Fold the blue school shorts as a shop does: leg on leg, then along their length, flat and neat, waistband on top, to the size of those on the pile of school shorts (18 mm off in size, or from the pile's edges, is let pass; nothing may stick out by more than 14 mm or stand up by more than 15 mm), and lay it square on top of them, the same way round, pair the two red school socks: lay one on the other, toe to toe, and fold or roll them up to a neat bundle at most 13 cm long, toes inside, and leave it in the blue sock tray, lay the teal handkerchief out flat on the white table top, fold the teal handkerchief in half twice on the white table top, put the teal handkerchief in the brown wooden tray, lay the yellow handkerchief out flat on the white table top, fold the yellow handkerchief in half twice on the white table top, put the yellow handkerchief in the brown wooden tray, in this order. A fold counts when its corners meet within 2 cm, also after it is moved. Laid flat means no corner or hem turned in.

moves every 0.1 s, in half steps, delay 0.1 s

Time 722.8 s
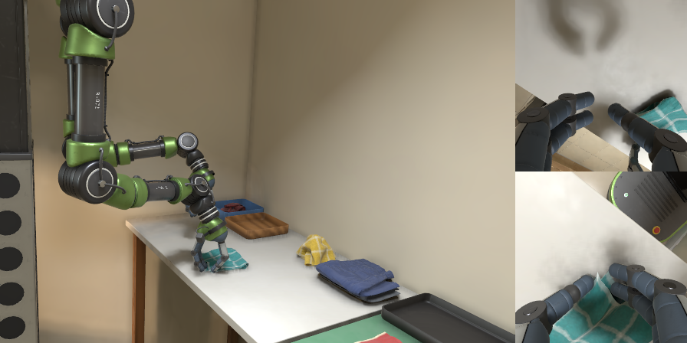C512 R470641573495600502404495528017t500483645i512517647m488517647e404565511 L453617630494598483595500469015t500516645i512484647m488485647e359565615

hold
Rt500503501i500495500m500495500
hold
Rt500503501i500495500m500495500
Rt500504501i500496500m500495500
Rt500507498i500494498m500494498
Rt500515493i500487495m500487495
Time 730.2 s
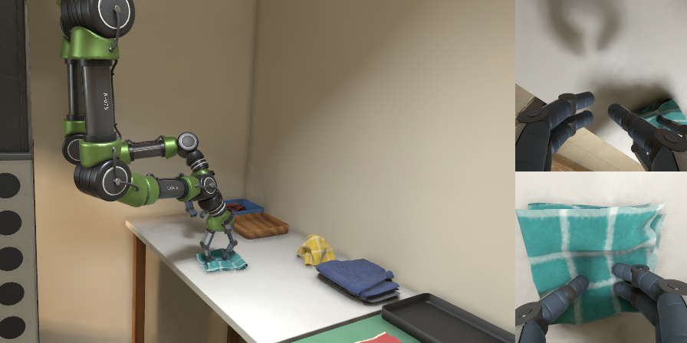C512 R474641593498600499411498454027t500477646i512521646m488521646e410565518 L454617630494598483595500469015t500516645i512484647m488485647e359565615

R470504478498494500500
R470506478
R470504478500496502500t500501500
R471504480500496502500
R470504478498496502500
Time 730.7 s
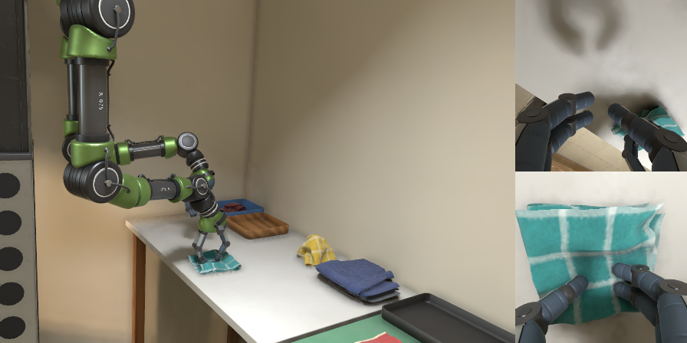C512 R469641589499600499413498451027t500477646i512521646m488521646e406565513 L453617630494598483595500469015t500516645i512484647m488485647e359565615

R471504480498494502500
R470504478
R469504480500496502500t500501500
R468506478500496500500
R471506480498496500500
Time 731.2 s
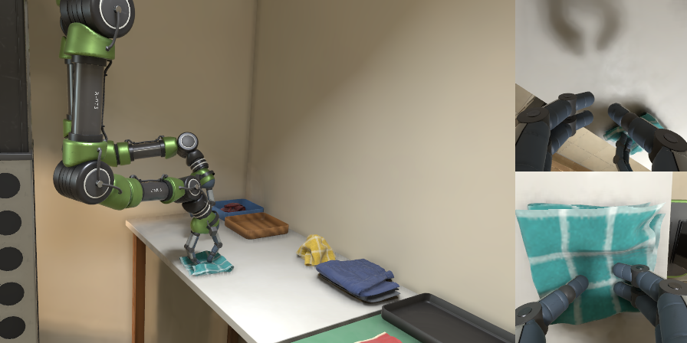C512 R463641586498600499414498448027t500477646i512521646m488521646e402565508 L453617630494598483595500469015t500516645i512484647m488485647e359565615

R470504478498494500500t500501500
R470504478
R470504478498496502500
R475504482498496502500
R480504485
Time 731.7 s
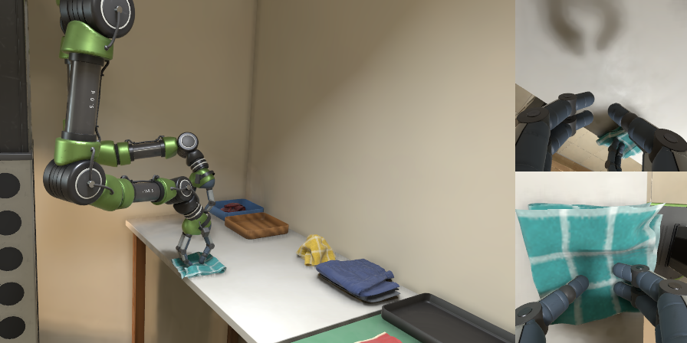C512 R458641582499600499416498445026t500478645i512521646m488521646e399564503 L454617630494598483595500469015t500516645i512484647m488485647e359565615

hold
R491504493
hold
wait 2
R495496497t500501501
R495486497
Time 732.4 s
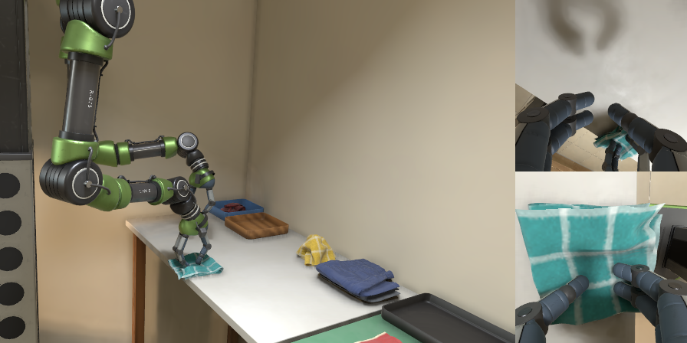C512 R456641581499600499417498444026t500478645i512521646m488521646e398563500 L454617630494598483595500469015t500516645i512484647m488485647e359565615

R497472496
R498460498502500500500
R495458497505500493500t500499499
R493464495508500489500
R493478495508500489500
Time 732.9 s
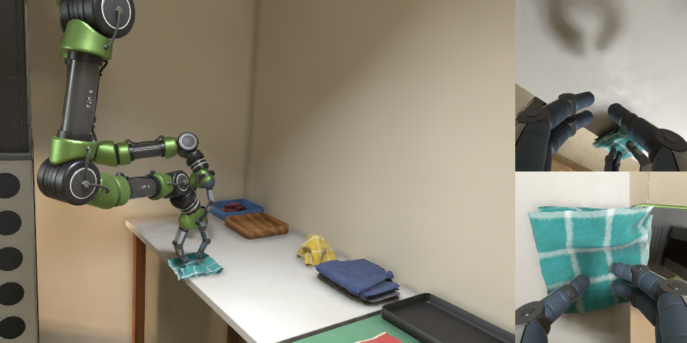C512 R456635580499600499417499445025t500479646i512521646m488521646e397563499 L454617630494598483595500469015t500516645i512484647m488485647e359565615

R495488497
hold
hold
hold
R491492491506500489500t500496500i500505500m500505500
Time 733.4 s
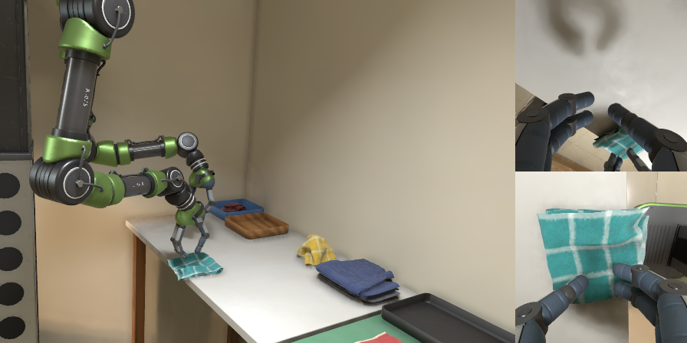C512 R455632580504600503417505445026t500478645i512521646m488521646e396562495 L454617629494598483595500469015t500516645i512484647m488485647e359565615

R481484483511500480500t500492500i500508500m500508500
R471478472516500473500 L498498498
R467476469518500473500
R467480467520500473500
R467484469520500473500
